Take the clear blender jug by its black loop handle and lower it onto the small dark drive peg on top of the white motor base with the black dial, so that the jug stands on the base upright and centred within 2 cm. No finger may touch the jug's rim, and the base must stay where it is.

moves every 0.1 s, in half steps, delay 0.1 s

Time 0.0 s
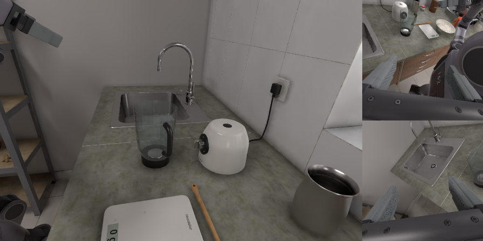C526 R421508377529546584582533453094e428542297 L337502434576547455457485411094e283543485

hold
R513504499497496497500
R529512498491490496500
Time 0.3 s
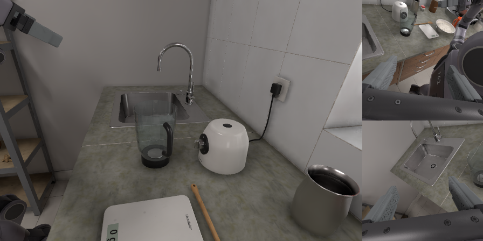C526 R422508377529546584582533453094e428542297 L337502434576547455456485411094e283543485

R554524498483484492500
R575534495478478489500
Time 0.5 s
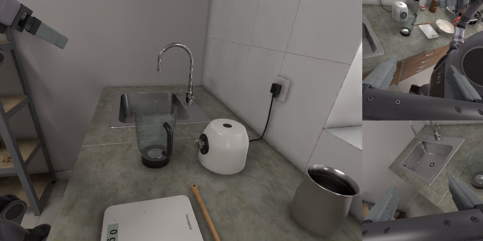C526 R425510377526550583585529456094e430544299 L337502434576547455456485411094e283543485

R591538490474474486500
R603544489474470486500
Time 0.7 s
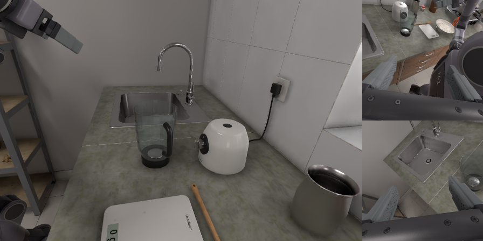C526 R434513376521556580590522461094e429545298 L337502434576547455457485411094e283543485

R611550490474468486500
R613552491476468488500
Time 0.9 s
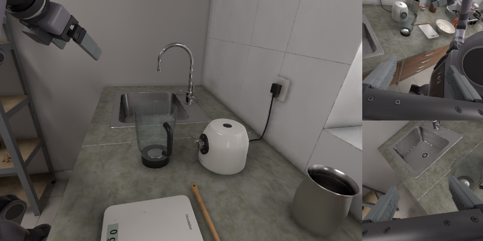C526 R445518375515562577594514470094e428546297 L337502434576547455457485411094e283543485

R611554490476468488500
R611556490478468489500
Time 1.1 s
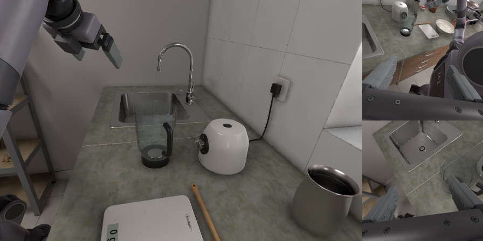C526 R457524374508568573598508481094e429546298 L337502434576547455457485411094e283543485

R609560490478466489500
R609564490480464489500
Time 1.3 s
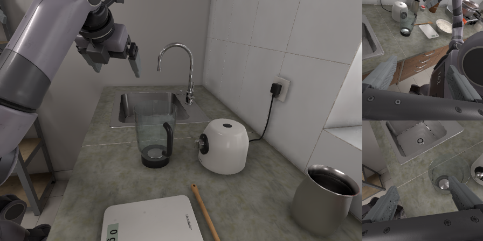C526 R468530373502573568600504493094e433545303 L337502434576547455457485411094e283543485

R598564492480464489500
R571556494483470492500
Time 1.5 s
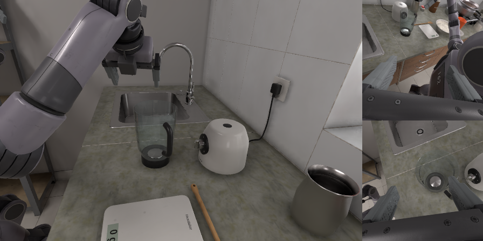C526 R479536372496578563600501506094e438546310 L337502434576547455457485411094e283543485

R550546497487476495500
R542542497491478496500
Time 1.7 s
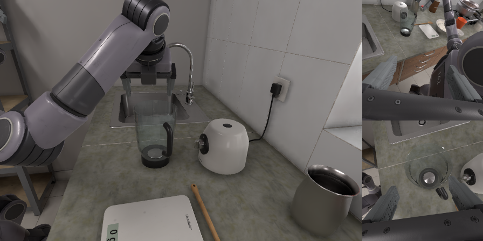C526 R485542371491581558599499517094e441546317 L337502435576547455457485411094e283543485

R539542499491478496500e506476526
R537554498487472495500e501466521
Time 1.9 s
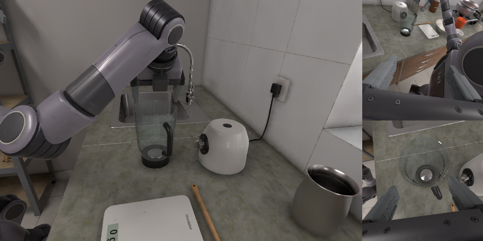C526 R490546371487583554597499525094e443546321 L337502434576547455457485411094e283543485

R533568497485464494500e509468533
R526566496486466497500e507482534
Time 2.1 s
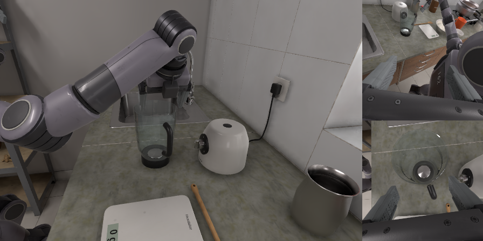C526 R493551371483585549594498535094e444542324 L337502434576547455457485411094e283543485

R511548496490476498500e506492520
R500522498496488499500
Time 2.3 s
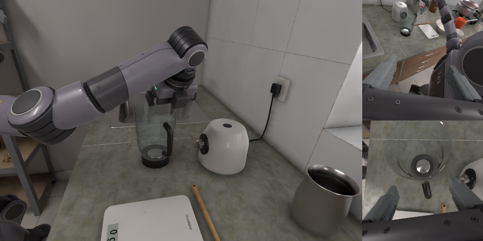C526 R496558371478588543589500546094e444540328 L338502435576547455457485411094e283543485

hold
R500502500
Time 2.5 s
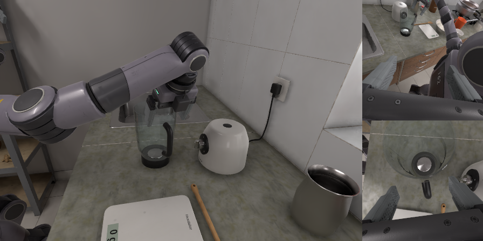C526 R495560371477588541587500549094e445540328 L337502434576547455457485411094e283543485

hold
R500502500
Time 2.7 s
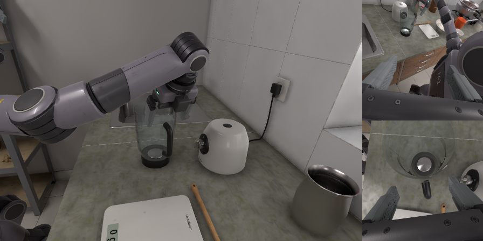C526 R495560371477588541587500549094e445540328 L337502434576547455457485411094e283543485

R502512498
R505526495500500500468
